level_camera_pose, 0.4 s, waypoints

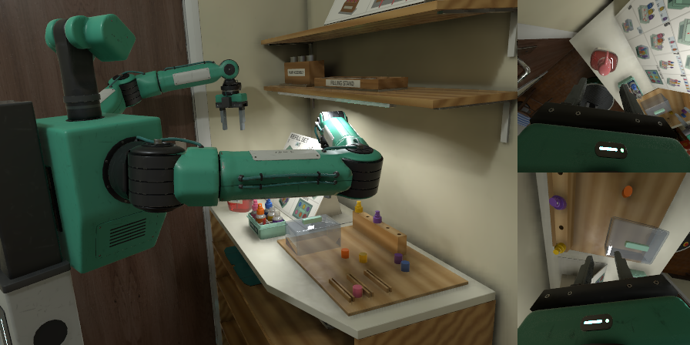R 201 387 1215, -1 100 -1, -75 -1 -66, 40. L -108 218 1558, 1 100 0, 90 -1 -44, 64. Base. Camera 1347, -2 25 97, 100 6 0
R550597554499600499425499434040 L473555639501600500590499456064 B500500500

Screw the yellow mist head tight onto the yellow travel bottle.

R565598562500600500488500401040 L473555640501600500590499456064
